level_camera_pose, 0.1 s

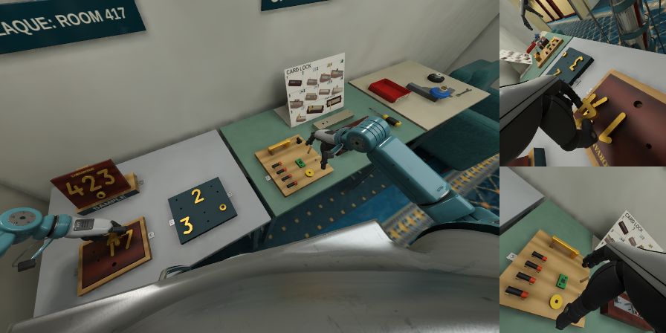R 247 487 393, 0 100 0, -25 0 97, 96, tips 15 -12 123, 21 106 124, 4 106 125. L -468 614 130, -2 100 -2, -94 -2 -34, 13, tips 17 -27 107, 18 -65 108, 7 -45 63. Base. Camera 676, 0 82 57, 100 0 0
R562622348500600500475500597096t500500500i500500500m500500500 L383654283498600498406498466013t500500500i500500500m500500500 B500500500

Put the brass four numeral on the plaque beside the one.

L372655275498600498406497466000t501491496i502511495
